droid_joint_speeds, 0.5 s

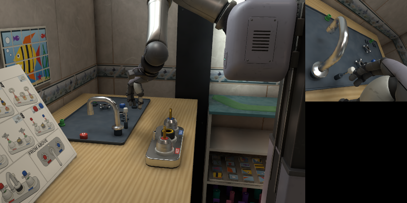R joints 120 6 49 120 82 78 -26, 399 -12 114, 0 0 -100, 70 -72 0, 33, tips 13 16 105, 20 61 106, 5 61 106, -8 34 55. Torso joints 825. Base. Camera 183 861 396, 17 -94 -29, -98 -18 1

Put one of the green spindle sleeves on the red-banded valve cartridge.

[0.11, 0.48, -0.40, -0.15, -0.39, -0.43, -0.66, 0.73, 0.000, 0.004, 0.000, 0.000, -0.004, 0.000, 0.000, -0.004, 0.000, 0.000, 0.000, 0.000, 0.000, 0.000, 0.000, 0.000]
